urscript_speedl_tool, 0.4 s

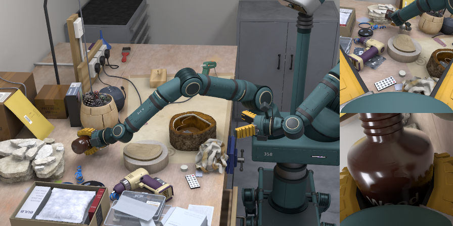R -414 1126 1745, -90 36 26, 27 91 -32, 58. L 204 918 1509, -94 9 33, 33 0 94, 87. Camera 2120, -2 50 87, 100 4 0

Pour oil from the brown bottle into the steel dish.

speedl(in_tool([0.004, 0.007, 0.002, 0.00, 0.12, -0.29]), a=5) # right
rq_move(114) # right
speedl(in_tool([0.000, 0.000, 0.000, 0.00, 0.00, 0.00]), a=5) # left
rq_move(1) # left
